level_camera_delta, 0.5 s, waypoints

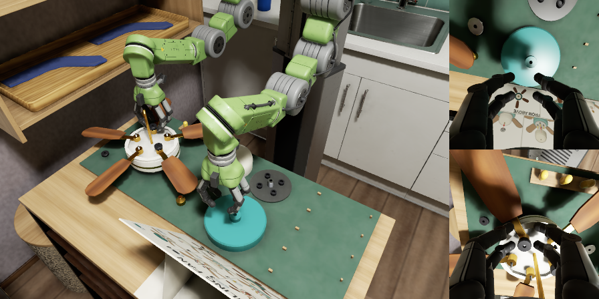R -246 677 842, 0 100 0, 91 0 -42, 32, tips 19 -24 146, 18 24 146, -18 24 146, -18 -24 146. L -20 647 496, 0 100 0, 92 0 -40, 31, tips 19 23 146, 18 -24 147, -18 -23 146, -18 24 147. Base. Camera 786, -2 69 72, 100 3 0

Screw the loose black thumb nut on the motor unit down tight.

R481501497500365501494t500504500i500496500m500497500r500503500 L500500500500500500501i500500500m500500500r500500499 B500500500
